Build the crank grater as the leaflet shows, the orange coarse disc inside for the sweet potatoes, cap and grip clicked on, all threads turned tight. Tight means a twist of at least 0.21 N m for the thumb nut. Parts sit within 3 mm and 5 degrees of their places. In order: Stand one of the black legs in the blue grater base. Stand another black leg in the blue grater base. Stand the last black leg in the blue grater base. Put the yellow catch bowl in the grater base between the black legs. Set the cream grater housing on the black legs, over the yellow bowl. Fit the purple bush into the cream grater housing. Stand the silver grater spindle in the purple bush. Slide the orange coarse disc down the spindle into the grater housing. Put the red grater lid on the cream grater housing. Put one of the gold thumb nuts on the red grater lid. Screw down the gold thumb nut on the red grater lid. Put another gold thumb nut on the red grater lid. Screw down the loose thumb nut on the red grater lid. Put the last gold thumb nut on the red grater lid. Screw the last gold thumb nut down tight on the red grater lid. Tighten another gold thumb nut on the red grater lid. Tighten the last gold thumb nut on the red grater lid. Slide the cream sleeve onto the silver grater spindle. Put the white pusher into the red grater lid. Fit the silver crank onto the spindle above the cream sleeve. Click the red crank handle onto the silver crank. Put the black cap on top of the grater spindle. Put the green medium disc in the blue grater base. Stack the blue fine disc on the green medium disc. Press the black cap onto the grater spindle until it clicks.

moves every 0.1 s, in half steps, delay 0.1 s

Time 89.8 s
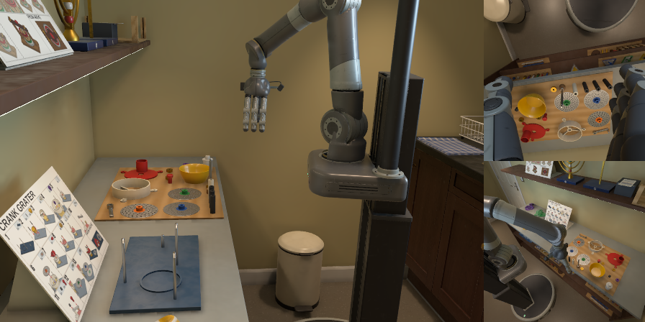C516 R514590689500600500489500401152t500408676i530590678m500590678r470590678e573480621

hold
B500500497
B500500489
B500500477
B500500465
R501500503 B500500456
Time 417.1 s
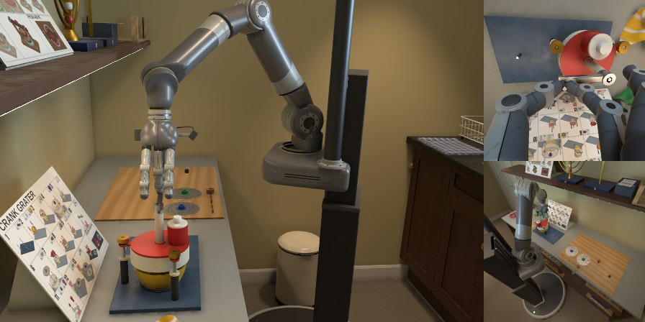C516 R445606541501599483509483402002t500485675i530594676m500511678r470594677e504493617

R502510501500502500500
R500506500t500507497m500485493
R500504500t500502499m500495498
Rt500499500m500501500
Rt500498500m500502500
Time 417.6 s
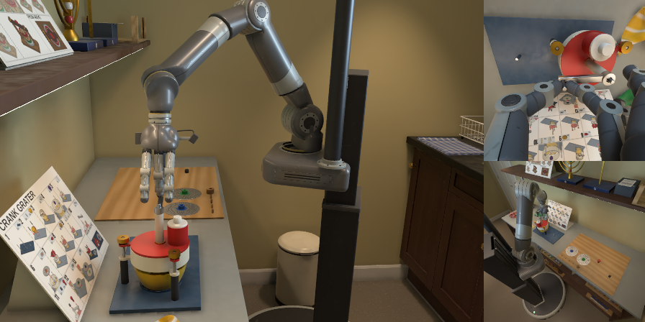C516 R445609541501599483508483402003t500485675i530594676m500511678r470594677e504493616

Rt500497500m500503500
Rt500496500m500504500
Rt500493501i500513493m500508500r500515492
Rt500493501i500517491r500520489
Rt500497501i500521488r500523485
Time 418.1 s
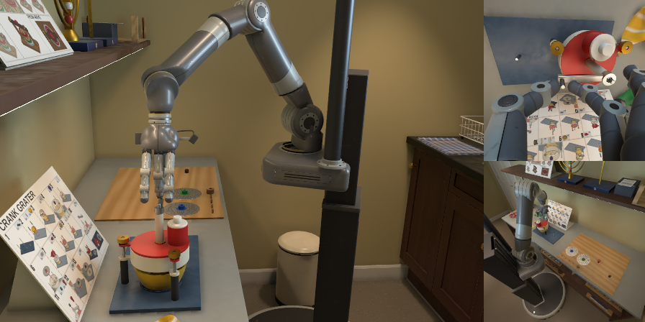C516 R445609541501599483508483402016t500479675i530601673m500518678r470602673e504493616

Rt500499500i500514491r500516489
Ri500511492r500510492
Ri500508493r500506495
Ri500506495
Ri500504497
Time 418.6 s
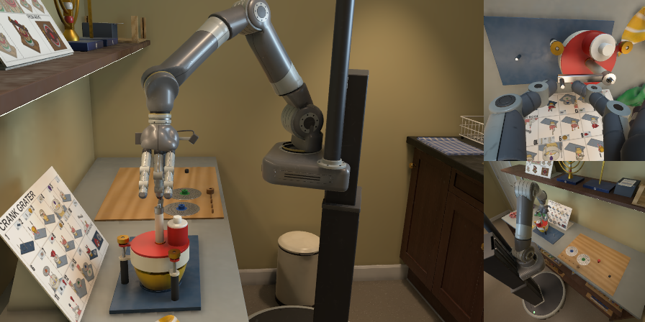C516 R445609541501599483508483402021t500477676i530622659m500521678r470623658e504493616

Rt500499500
R500496500
R500480500
R501462503
R499456515503500499500
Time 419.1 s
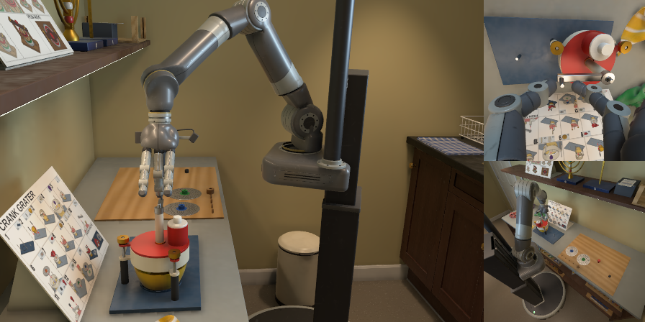C516 R445607541501599483508483402022t500476676i530625657m500521678r470624658e504493617

R495460530503502499500t500496500m500504500
R492476557502504501500t500490500m500510500
R489492583502506501500
R487506606503508499500
R485514616503508499500
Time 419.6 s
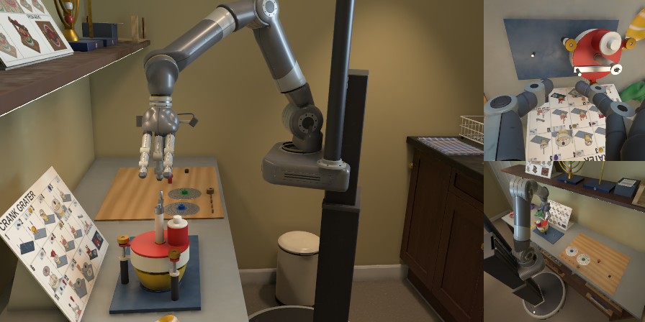C516 R443599556500599485504485401039t500468676i530625657m500530678r470624657e513487624

R487518619504508499500
R486518620504508499500
R486520620504508499500
R485522618504508499500
R485524618504510499500
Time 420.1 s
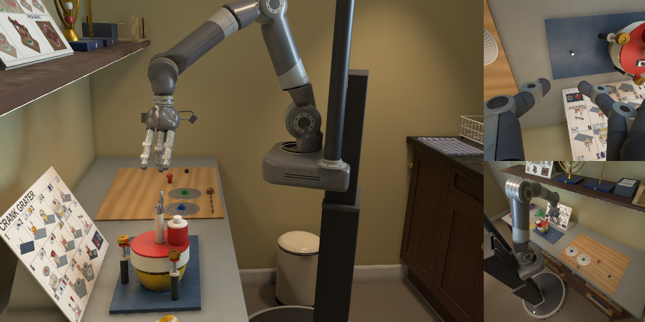C516 R439604590499599488497488401042t500466676i530625657m500531678r470624657e518485633

R485524618504510499500
R485524618504508499500
R487526619504508499500
R487528617504508499500
R485530618504508499500e479510522
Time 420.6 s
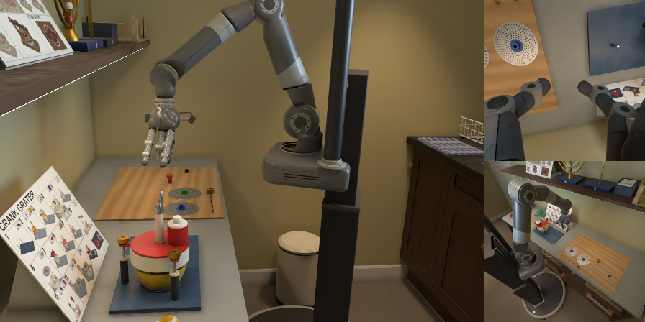C516 R435611623499600491488491401042t500466676i530625657m500531678r470624657e516486640

R483530617504508499500
R486532614504508499500
R485532616504508499500
R485534616504508501500
R486536614504508501500
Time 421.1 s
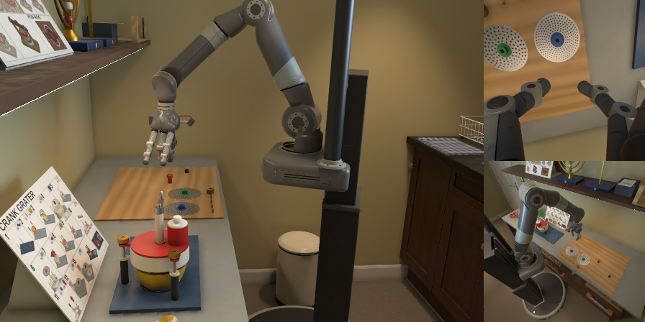C516 R431620656499600494481494402042t500466676i530625657m500531678r470624657e507491650

R486536614504508499500
R485536616504508499500
R485538616504508499500
R486536614504508501500
R486536614504508501500
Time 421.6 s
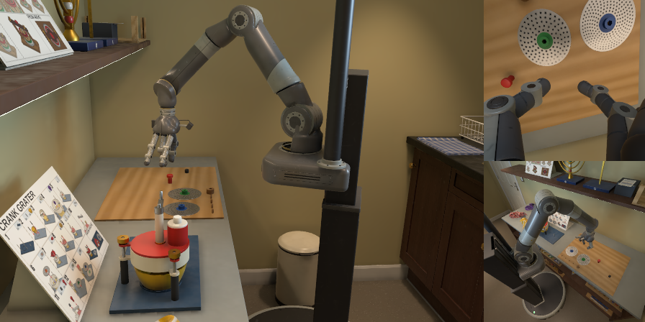C516 R427631688500600496474496404042t500466676i530625657m500531678r470624657e498501664

R487538612504508499500
R485542610504508499500
R487546595504508501500
R492548576504506501500
R494544547
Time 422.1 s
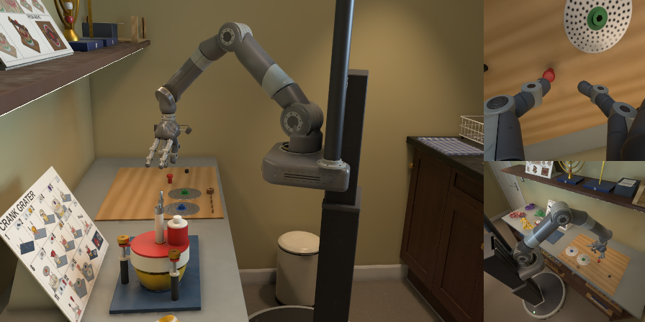C516 R423643718500600499466499406042t500466676i530625657m500531678r470624657e490515679

R497536520
R498520506
hold
R501500498
R501500498
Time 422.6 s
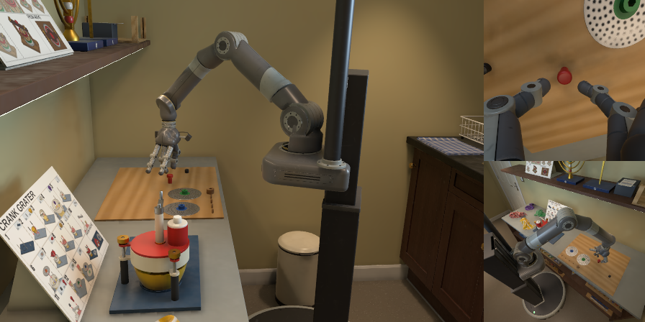C516 R423649722500600500466500406042t500466676i530625657m500531678r470624657e488519681

R501502498
R501512498
R501524498
R498532499
R498532499
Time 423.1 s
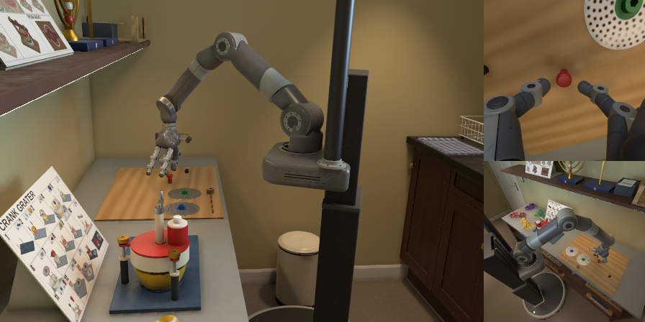C516 R423653722500600500466500406042t500466676i530625657m500531678r470624657e487521682

R501524498
R500512500
hold
hold
Rt500504500m500495500
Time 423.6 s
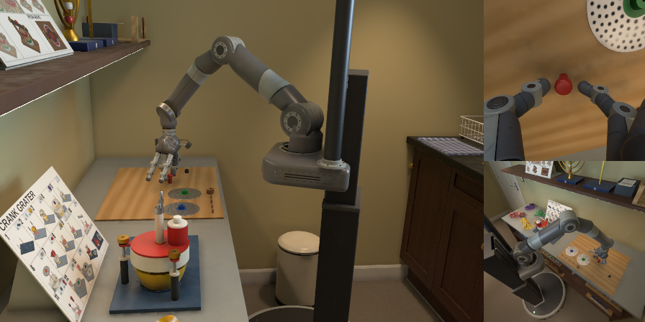C516 R423657722500600500466500406042t500466676i530625657m500531678r470624657e486523683

Rt500512500m500489500
Rt500503499i500499501m500494498r500499501
Rt500502500i500499500m500497500r500501499
Rt500504500i500500499m500497500
Rt500504501i500501499r500501499
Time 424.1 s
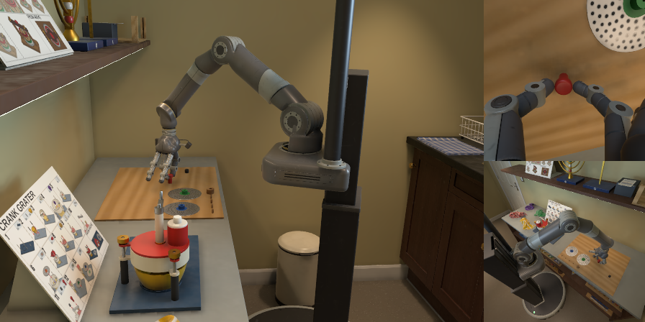C516 R423657722500600500466500406027t500473676i530623658m500523678r470624657e486523683

Rt500504500m500497500
Rt500502499i500500501m500496498r500499501
Rt500506498i500494505m500488496r500494505
Rt500511496i500493506m500481493r500493506
Rt500512496i500490508m500481493r500492506
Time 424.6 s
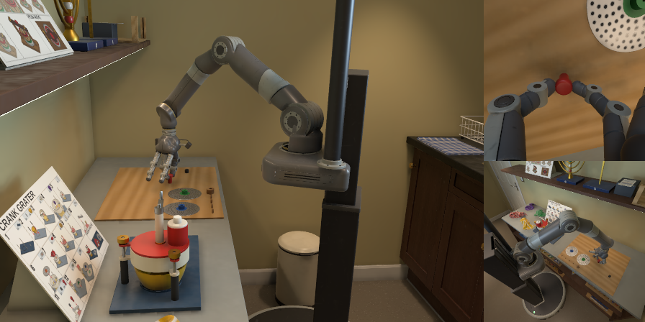C516 R423657722500600500466500406021t500475676i530618663m500520677r470620661e486523683

R500494500t500514495i500494505m500481493r500492506
R500486500i500495503r500492506
R500478500i500498502r500492505
R500474500i500497502r500492505
R500478500i500494504r500492505
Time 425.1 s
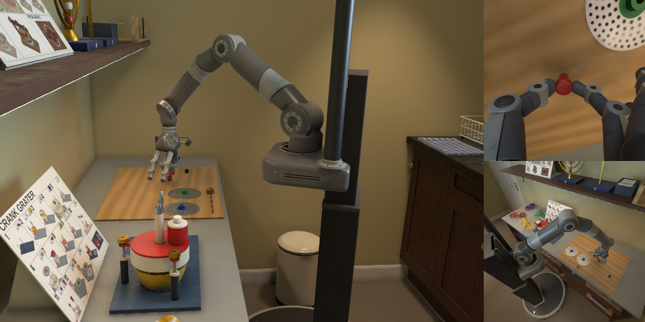C516 R423653722500600500466500406020t500476675i530609669m500520677r470608669e487520682

R500486500i500495503r500492505
R500492500i500498501r500492505
Ri500499500r500494503
Ri500498501
Ri500496502
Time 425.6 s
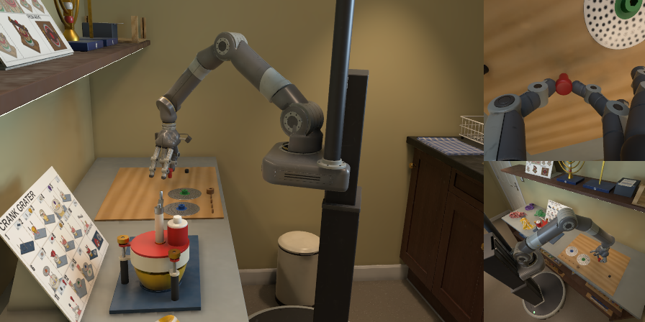C516 R423651722500600500466500406020t500476675i530603673m500520677r470597675e488519681

R501498498i500496502r500498501
R502482490
R503466480i500497501r500498501e507474475
R506454453500502500500e512460462
R508448426i500497501r500499500
R512448404498500499500i500496501
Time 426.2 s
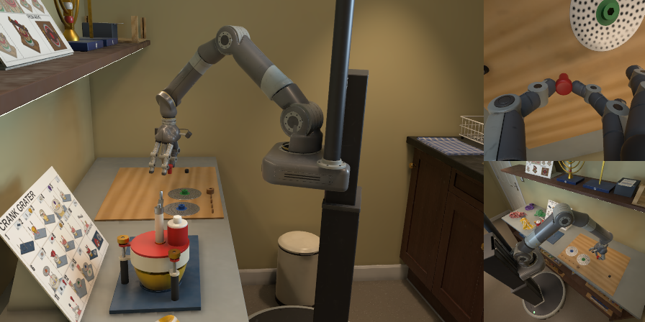C516 R424641712499600500465500406020t500476675i530597675m500520677r470595676e491510673

R514450392
R514452386
R515454384497502497500
R516456387
R514456386
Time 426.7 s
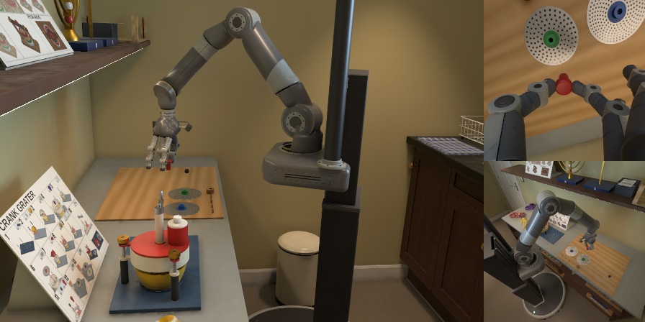C516 R428628681500600499464499407020t500476675i530594676m500520677r470595676e500496657

R515458384496500499500
R515458384
R514458386
R514460386498502499500
R515462384496502499500
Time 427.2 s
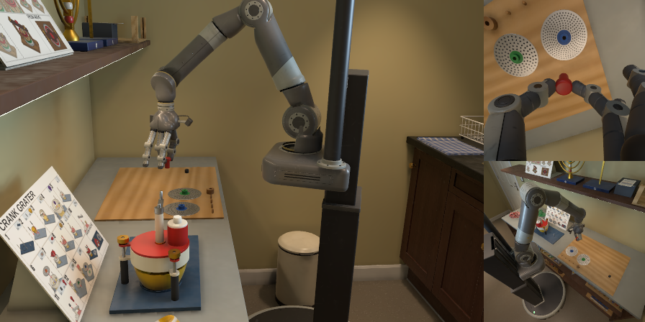C516 R432617648500600497464498407020t500476675i530594676m500520677r470595676e511488643

R513464381
R513464383
R515466382496500499500
R515466382
R515468384498502499500
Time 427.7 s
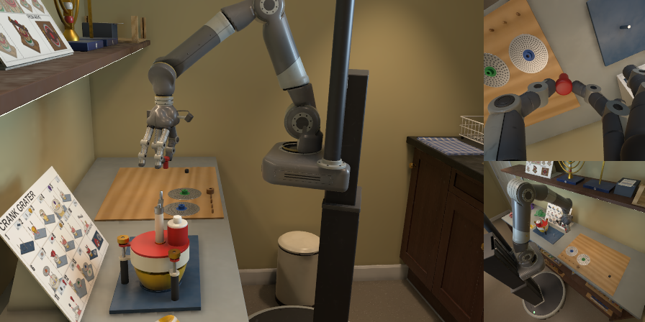C516 R436607615501600495463496407020t500476675i530594676m500520677r470595676e518485634

R513470381498502499500
R513472381
R513472381496500499500
R515472382
R516472380496500501500
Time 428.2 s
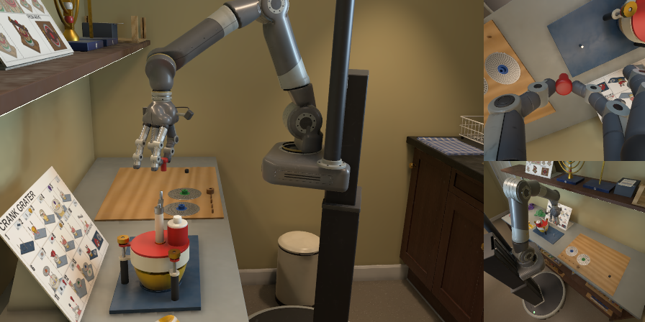C516 R440598582501600494462495408020t500476675i530594676m500520677r470595676e518485627

R516472380
R515474382
R514478386498502499500
R513490400
R511502419
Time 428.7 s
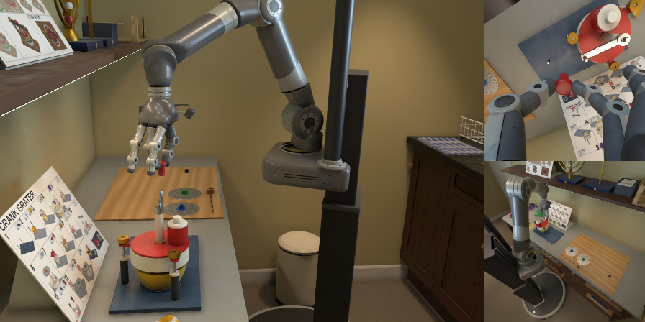C516 R444592550501600493461494408020t500476675i530594676m500520677r470595676e512489617

R507518447496500501500
R503526474
R501518492
hold
hold
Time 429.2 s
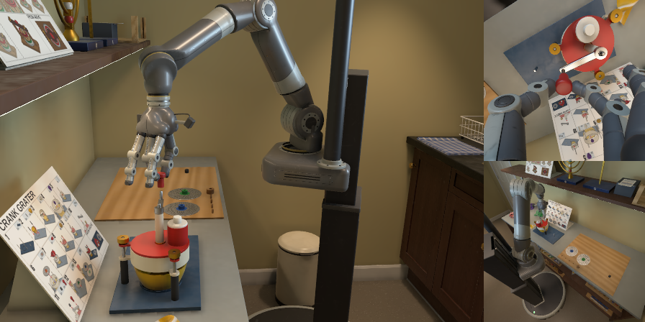C516 R445597542501600492461493408020t500476675i530594676m500520677r470595676e509491614

hold
hold
hold
R499500502
hold
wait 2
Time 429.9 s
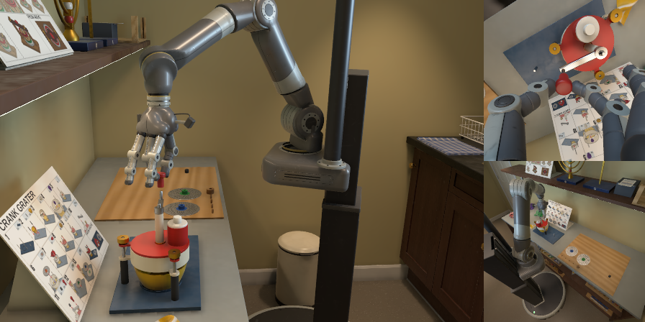C516 R445597542501600491461492408020t500476675i530594676m500520677r470595676e509491614

R502504501
R502508501
R500512500
R500514500
R500514500
R500510500
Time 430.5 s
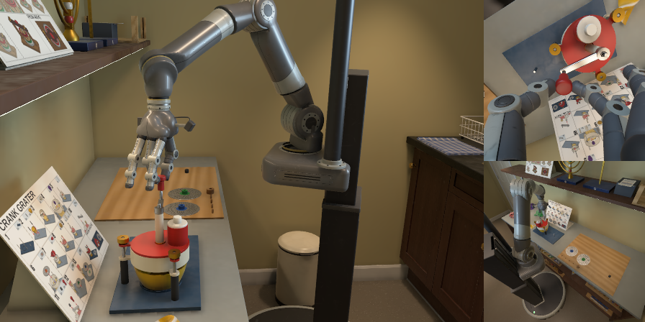C516 R445600542501600491461493408020t500476675i530594676m500520677r470595676e508492613

R500508500
R500506500
hold
hold
hold
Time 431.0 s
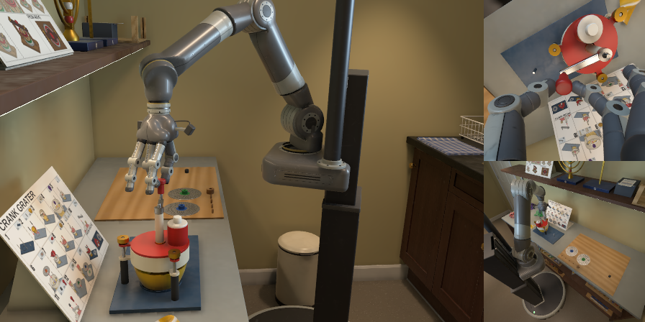C516 R445601542501600491461492408020t500476675i530594676m500520677r470595676e507492613

R500502500t500514495m500479492
R500506500
R500512500e500500494
R500514500e499502491
R503512499
hold
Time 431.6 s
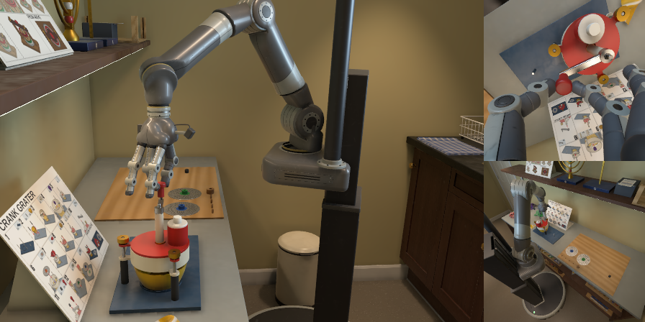C516 R445604542501600492461493408020t500476675i530594676m500520678r470595676e507493612

R500502500
hold
R500502500m500480492
R500504500
R500508500
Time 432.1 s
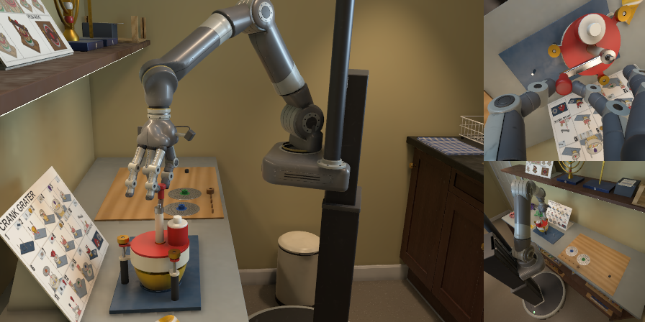C516 R445605542501600491461492408020t500476675i530594676m500520677r470595676e506493612

R500512500
R501514498
R501516496
R502520494
R502524494t500516494m500478492
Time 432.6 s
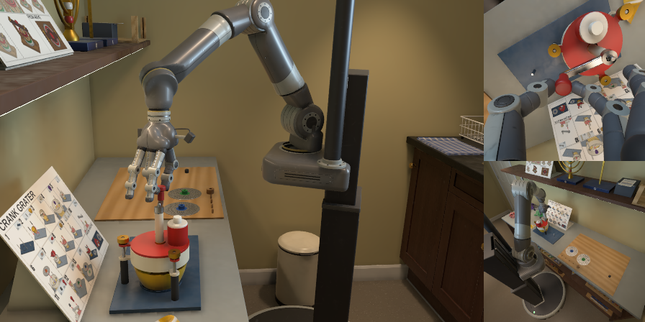C516 R445607542501600491461492408020t500475675i530594676m500519677r470595676e506493611

R502526494t500518493m500475489
R503528492t500521492m500472487
R503528491t500523491m500470486
R504528489t500527489m500466483
Rt500530488m500464482
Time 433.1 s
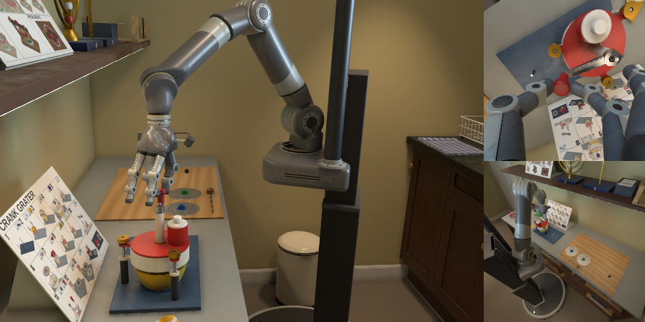C516 R445609542501600491461492408020t500473675i530594676m500516675r470595676e505494611

R505516491t500532486m500462480
R503512491503498499500
R503506491504498499500
R503500491509500499500
R503492492511500500500
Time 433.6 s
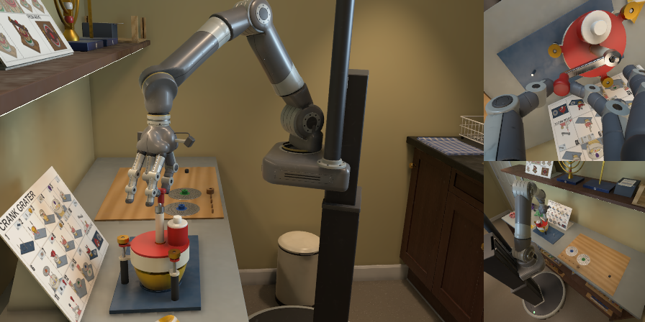C516 R445608542501600495461495408019t500474675i530594676m500516675r470595676e505494609

R504486495511500500500
R503484497512500502500
R501486498510500502500t500529487m500462480
R501490498506500500500t500527489m500463481
R500494500504500499500t500525490m500465482
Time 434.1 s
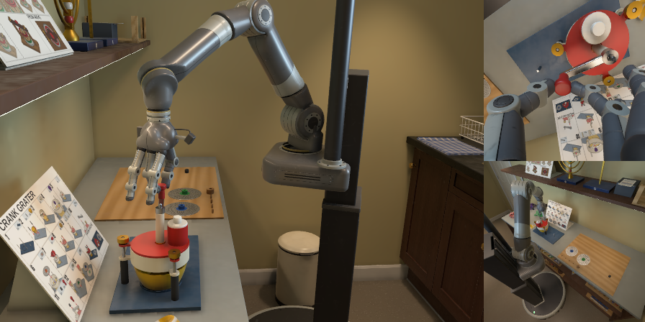C516 R446605541500600503461503408019t500475675i530594676m500518676r470595676e506495606

Rt500524491m500466483
Rt500523491m500468484
Rt500522492m500469485
R499500502t500521492m500470486
R499502502t500520492m500471486
R500506500t500520493m500471487
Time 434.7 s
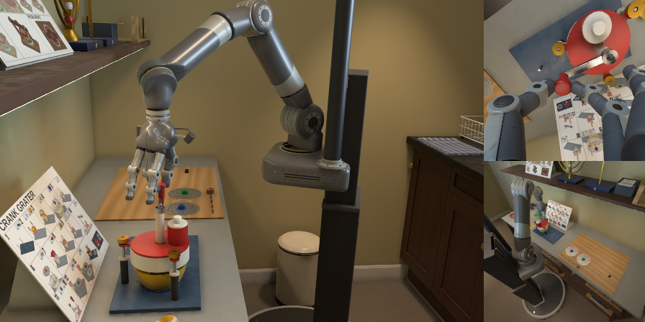C516 R446604541500600504461504408020t500475675i530594676m500518676r470595676e505495606

R500506500t500519493m500472487
R500506500t500515495m500478491
Rt500505499m500492498
Rt500499500m500501500
Rt500499499m500502500
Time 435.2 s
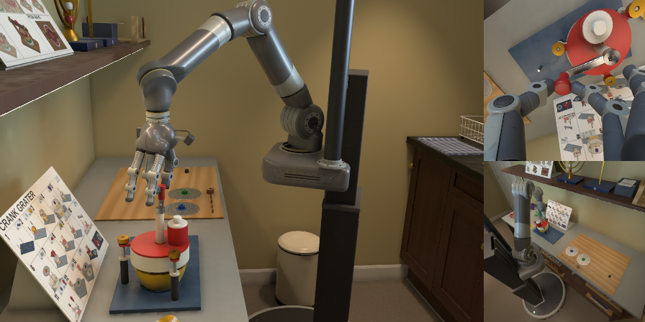C516 R445606541500600504461504408022t500473676i530594676m500518677r470595676e505495606

Rt500498499m500503500
Rt500497499m500504500
Rt500494500i500514493m500510501r500515492
Rt500495500i500517491r500517491
Rt500498500i500521488m500506501r500516490
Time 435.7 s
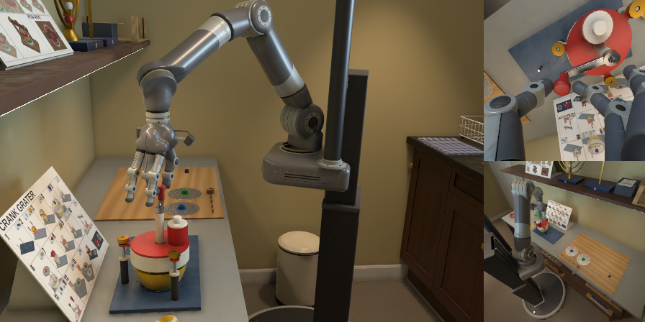C516 R445606541500600504461504408034t500469675i530601673m500526677r470602673e505496606

Ri500514491r500516489
Ri500512491r500513490
Ri500508493r500509493
Rr500503497
Rr500504496
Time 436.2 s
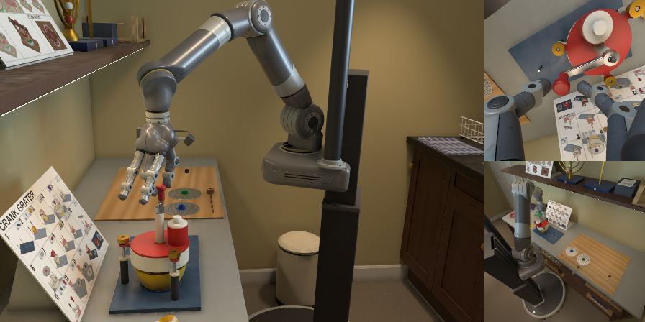C516 R445606541500600504461504408039t500467676i530623659m500530678r470622660e505496606

hold
R502496501r500504496
R502480501r500503497
R501462503
R499452508
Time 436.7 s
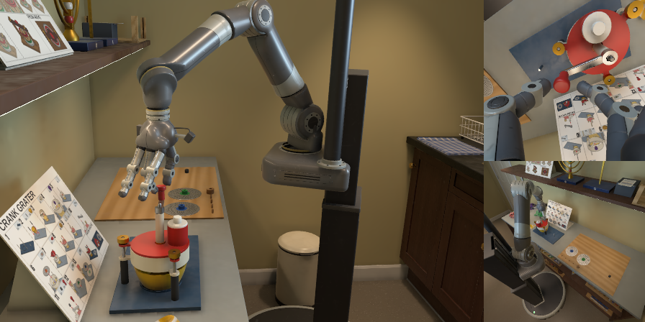C516 R446601541500600504461504408039t500467676i530624657m500530678r470621661e506494607

R499452519t500503500m500497500
R499468544500502500500t500506499i500499502m500490498r500503497
R499488572t500502500i500501500m500497500r500504496
R496502599500502500500t500507498i500498502m500489497r500503497
R494512615t500500501i500500499m500503501r500503497
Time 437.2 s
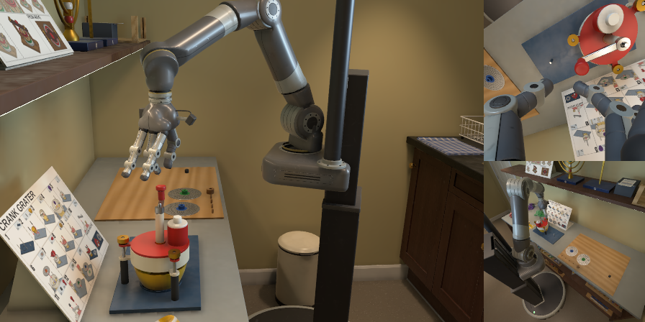C516 R445595557500600504460503408028t500471675i530624658m500523677r470620662e514489615

R494518621500504500500i500501499r500503497
R495520619i500505496r500503497
R497520620501504498500r500506494
R496522622501504498500i500502498
R494522621
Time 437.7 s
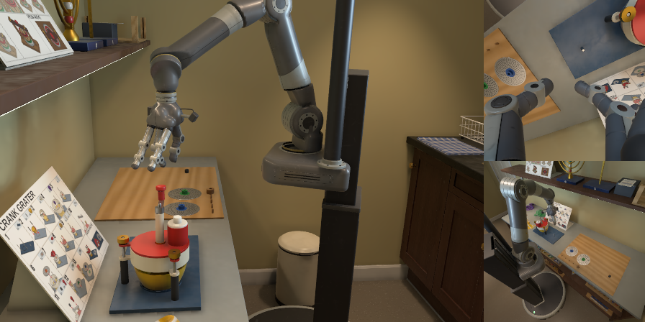C516 R444600590500600503457503410032t500471676i530625657m500527678r470618663e522484626

R495522619500502500500
R495524619500504500500
R495526619
R495526619500504500500
R497526618
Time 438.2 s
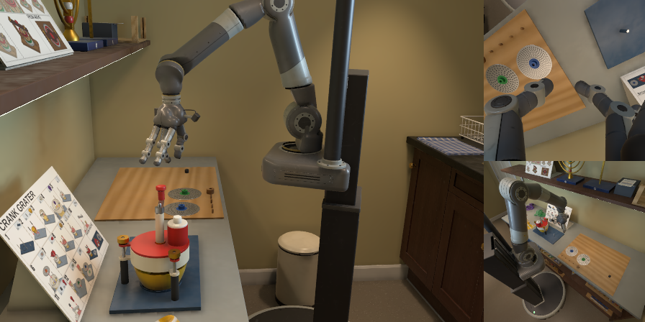C516 R442607624500600502454502411033t500471676i530624657m500527678r470619662e523483634

R495526619502502501500
R495528619502504501500
R495530618
R495530619500502500500
R495532619500504500500
